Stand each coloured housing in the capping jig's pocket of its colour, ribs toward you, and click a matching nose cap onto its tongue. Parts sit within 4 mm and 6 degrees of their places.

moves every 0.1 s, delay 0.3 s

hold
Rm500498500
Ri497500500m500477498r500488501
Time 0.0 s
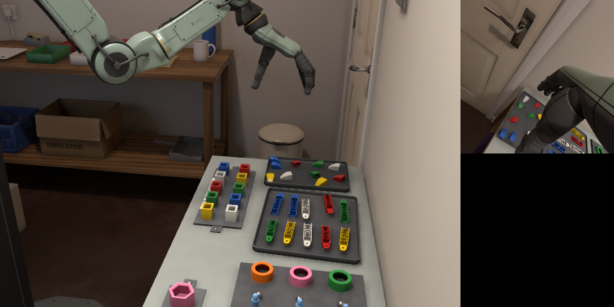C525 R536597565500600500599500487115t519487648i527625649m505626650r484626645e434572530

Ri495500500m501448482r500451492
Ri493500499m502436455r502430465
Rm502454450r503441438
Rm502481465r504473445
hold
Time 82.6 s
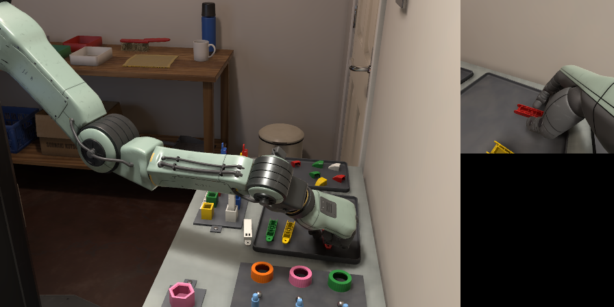C525 R555648468506587549599500488007t520537648i521573650m508552589r487548580e442600474

Rt501513496i502487495m500500496r500500496
R500500500t501517494i503484494
R500492501m500500496r500500496
R498483502500499500500t501513496i502488496m500500496r500500497
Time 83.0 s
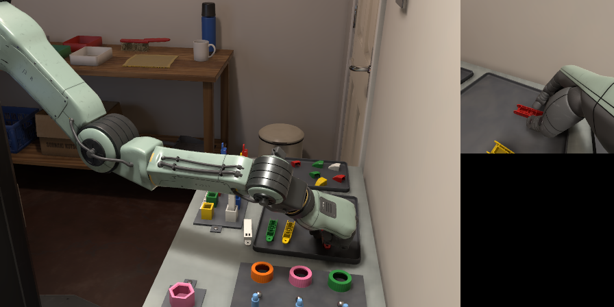C525 R555649468506587549599500488005t520538648i521571649m508552589r487548579e442600474

R489477510495494501500t501507498i501493498m500500496r500500497
R480475518490490501500t501506499i500494499m500500496r500501497
R476474525486486500500t501508498i501492497m500500496r500501497
R472475528483483499500t501510498i501490497m500500496r500501497
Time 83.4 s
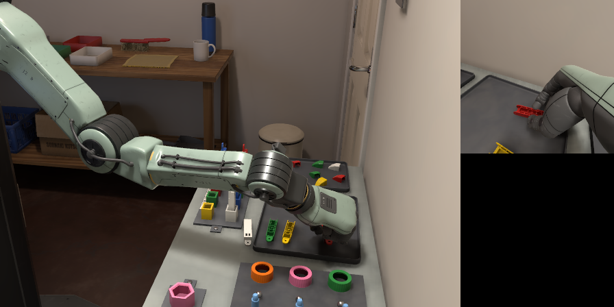C525 R554644469505587548600500490003t520539648i522570649m508552583r487548574e441601475

R469475530481481499500t502513496i502487495m500500497r500501497
R468475531480479498500t502515495i502486495m500501497
R467475532480478496500t502516496i502485495r500501498
R465475532480479495500t502515496r500502499
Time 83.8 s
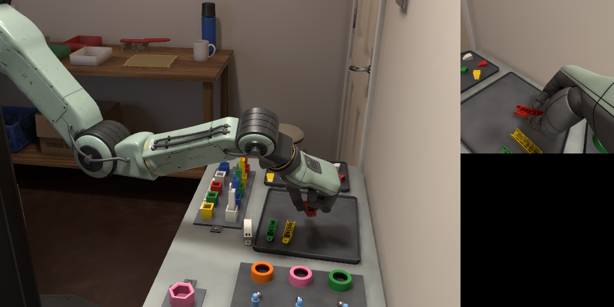C525 R542633479499596527599498512004t519539648i521570649m508553578r487550570e436608483

R463475532480479493500
R462475532481478491500
R462477532482477489500
R461479532482477488500
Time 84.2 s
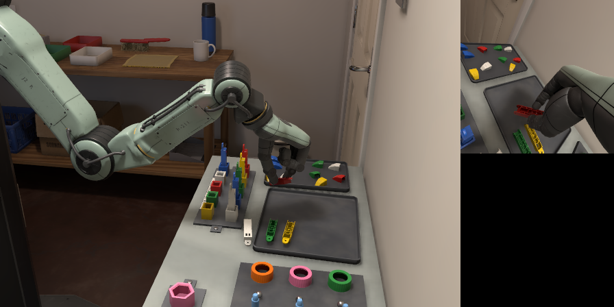C525 R527622492504600495591499542004t520539648i521570650m508554576r487552568e430615493

R460486530482477485500
R461495528483475483500
R467507523486477483500
R476518517490480484500
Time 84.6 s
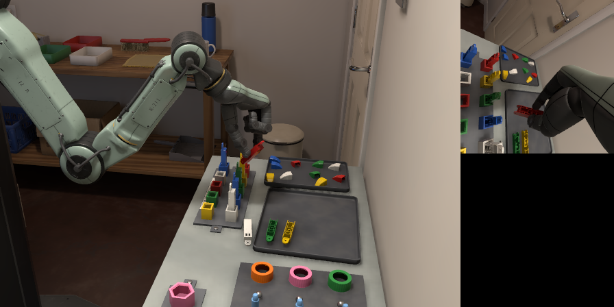C525 R511611504529592472571499571004t520539648i521570650m508554576r487552568e416623501

R480524513492482485500
R482527510493483485500
R484530509494484485500t502512496i502487495
R485532507495485485500t503515495i503485494
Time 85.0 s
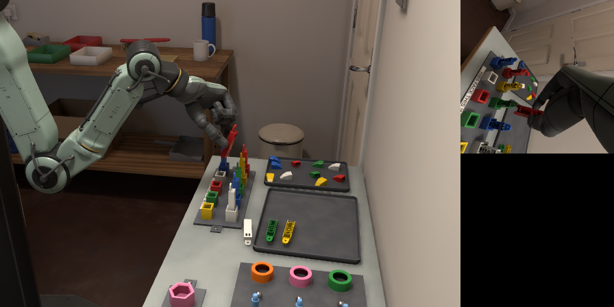C525 R499615513561574471544500590004t520539648i521570650m508554576r487552568e390631503

R488528505497488488500
R492522503499492491500
R497514502499495495500t502512497i501489497r500500499
R499506501t501506498i500494498m500501499
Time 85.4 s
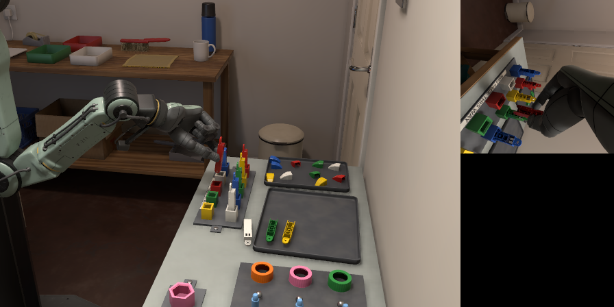C525 R493628517581556482522500598004t520539648i522570649m508554576r487552568e365631505

Rt501505499i500495499
Ri501494498
hold
R500502500t501507498i501493498m500500501
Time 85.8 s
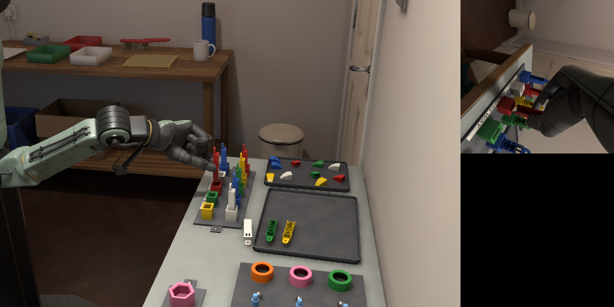C525 R492632518586550486516500599005t520539648i521571650m508554575r487552567e361631506

R500505500
R500507500
R500507500
R500508500501500499500
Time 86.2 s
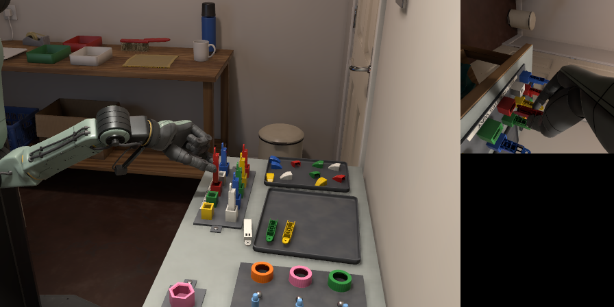C525 R491633518585550486516500599005t520539648i521571650m508555575r487552567e361631506

R500511499502500499500
R500512499502500500500
R500512499502500500500
R500509499
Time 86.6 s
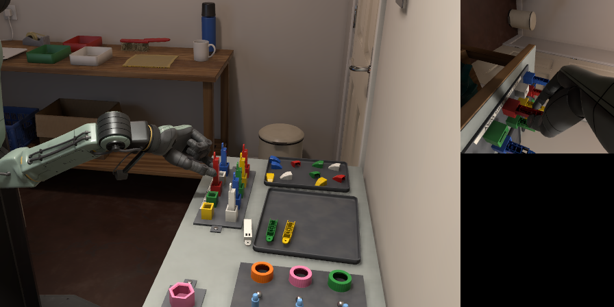C525 R491636518586550487516499599005t520539648i521571650m508554576r487552567e359631506

hold
hold
R500500501500500501500t501506499
R500500501501500502500t500503499i500497499
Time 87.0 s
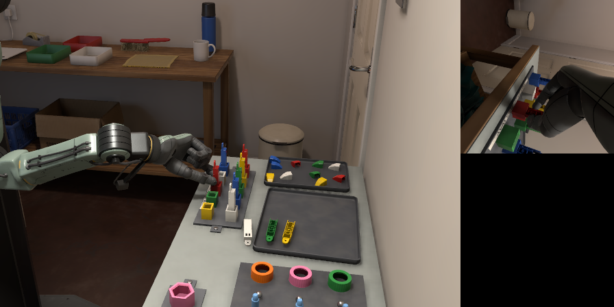C525 R492641518586550488516497599005t520539648i521571650m508554576r487552567e358631506

R500500500t501500500i500501500
Rt500499500
Ri500501500
Rt500499500
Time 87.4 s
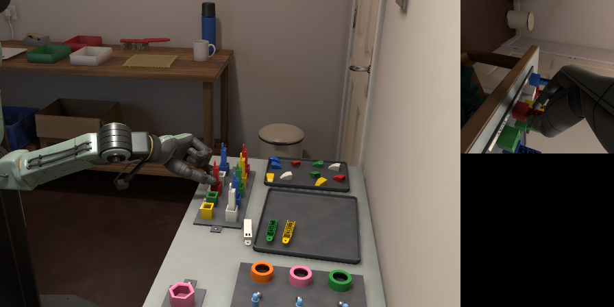C525 R492641518585552488516496599006t520538648i521572650m508555576r487552567e359631506

R500498500t501498500i500502500
R500496500
R496492501499500499500t500499500m500499501r500499501
R493485501499501498500i499502500m500498505r500498506
R493473500500502500500i499502500m500496507r500497509
R496461499501503503500m500499508r500498509
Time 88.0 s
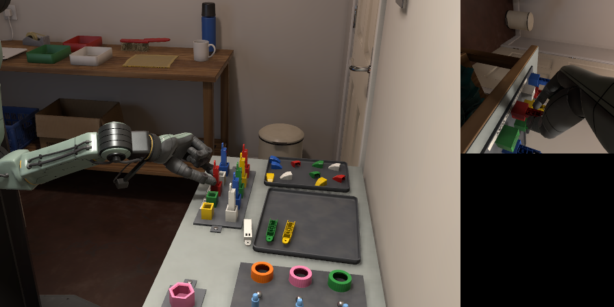C525 R491640518585551488516496599010t521536648i521574650m508555576r487552567e358631506

R503456496502507506500i500501500r500499506
R510454492502511509500t499499500m500500503r500500504
R516466486504515513500m500500503r500500502
R522484480508520517500
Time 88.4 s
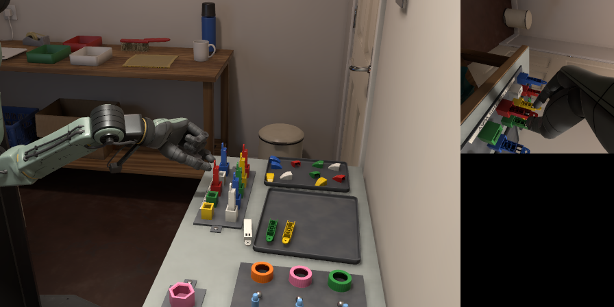C525 R489626518583553485520497598009t520536648i521577650m508551584r487549577e364631505

R527496477510524519500m500500503
R530505473512526520500m500501502
R531511470515528520500
R531514468518528519500
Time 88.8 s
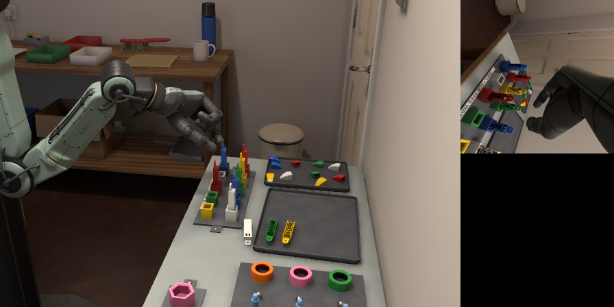C525 R496615510564572471546495589010t519535648i521577650m508552587r487549579e390631503

R531515467520528516500
R530516466521528514500
R529517465522527512500
R528518464523527509500
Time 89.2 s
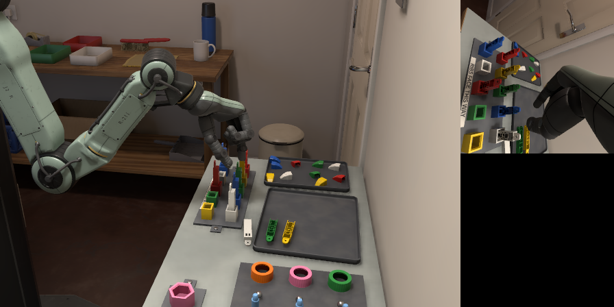C525 R508621497525593473579496561011t519535648i521577650m508552589r487549579e412624498

R528519463524527506500
R527519463525527503500
R524520464524527500500
R521520467522525498500
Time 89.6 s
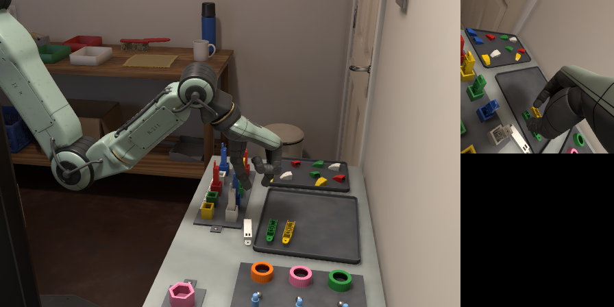C525 R520629482501600502598499521011t519535648i521577650m508552589r487549579e423618489

R517519473518520497500
R510519483511513497500
R505516492505506497500
R502508498502502498500
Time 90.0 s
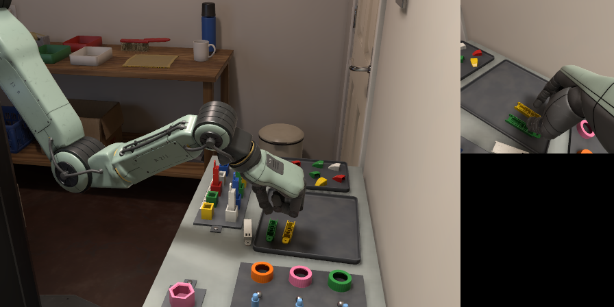C525 R531637469506593536598501483011t519535648i521577650m508552589r487549579e424616481

R500502500500501499500
hold
hold
R501503504
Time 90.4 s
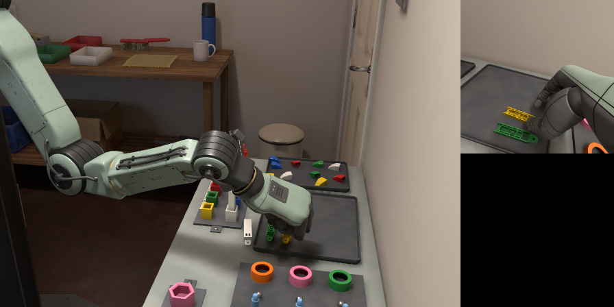C525 R534642466511590543597500474011t519535648i521577650m508552589r487549579e423617481

R503506508
R504508511
R504509511
R503510508
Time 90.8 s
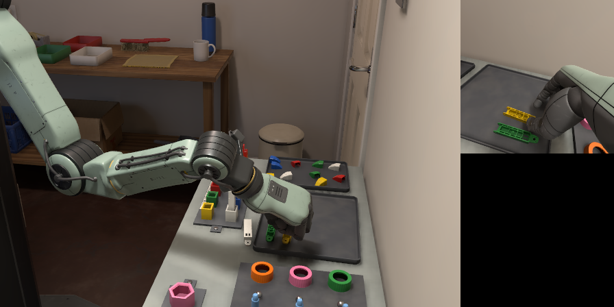C525 R534643467512590542597500474011t519535648i521577650m508552589r487549579e422617482

R501508504
R496505503
R494502502
R498502501
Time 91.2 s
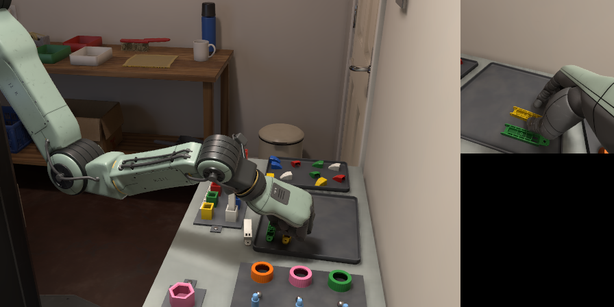C525 R536647471512590542597500474011t519535648i521577650m508552589r487549579e422618483

R503503499t500501500i500499500
R503503499t500504500i500496500
R501502499
R500501500t500504500i501495500
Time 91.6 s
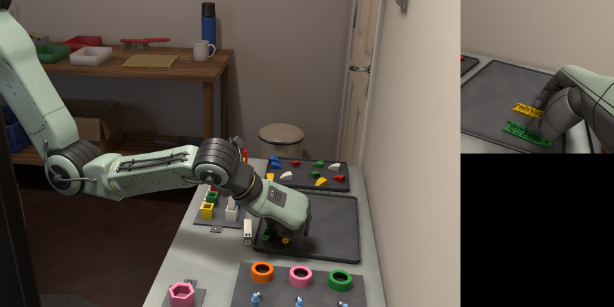C525 R534648471512590542597500474011t519535648i521577650m508552589r487549579e421618484

Rt500504500i501495500
Ri500495500
Rt500505498i501495498
Rt501512496i502489496m500500496r500500497
